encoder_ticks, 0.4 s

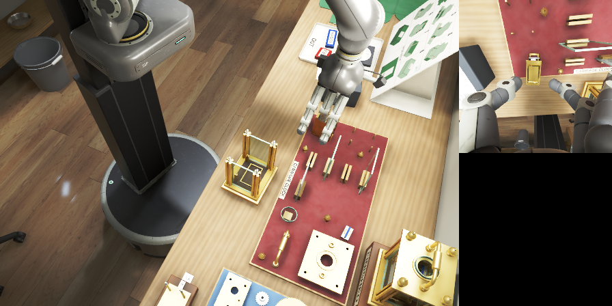R joints -35 39 -10 99 -5 51 88, 565 258 138, 0 0 -100, 17 -99 0, 48, tips 0 -37 176, 30 122 159, 0 35 178, -30 123 159. Torso joints 872. Base. Camera 799 -410 885, -38 41 -83, 75 66 -1
1655,2490,1937,3169,1995,2626,3045,48,0,-37,176,30,122,159,0,35,178,-30,123,159,872,0,0,2048

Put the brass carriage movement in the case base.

1655,2508,1941,3167,2007,2603,3052,48,0,-37,176,30,125,157,0,35,178,-30,126,156,872,0,0,2048
